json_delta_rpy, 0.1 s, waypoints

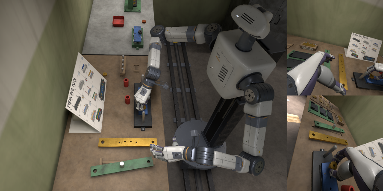R 521 -62 100, 0 0 -100, 77 64 0, 21, tips 15 29 124, 23 66 125, 6 64 125, -10 43 56, -22 42 51. L 519 252 228, 7 -77 -64, -100 -9 0, 96, tips 15 12 123, 21 -106 124, 4 -106 125, -13 -107 122, -28 -104 102. Base. Camera 788 676 1219, -21 -58 -79, -96 28 4

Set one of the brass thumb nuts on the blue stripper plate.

{"right": {"position": {"x": 0.2, "y": -0.4, "z": -3.4}, "rotation": {"roll": 0.0, "pitch": -0.2, "yaw": 0.4}, "grip": 0.06, "thumb": {"thumb_x": 2.1, "thumb_y": 24.0, "thumb_z": -8.1}, "index": {"index_x": -1.8, "index_y": -12.1, "index_z": -3.8}, "middle": {"middle_x": 0.0, "middle_y": -10.9, "middle_z": -5.0}, "ring": {"ring_x": -0.5, "ring_y": -0.4, "ring_z": 0.2}, "little": {"little_x": 0.6, "little_y": -0.9, "little_z": 1.1}}, "left": {"position": {"x": -0.3, "y": 0.1, "z": 0.8}}, "base": {"forward": -0.1, "left": -0.4, "turn_left": 0.0}}
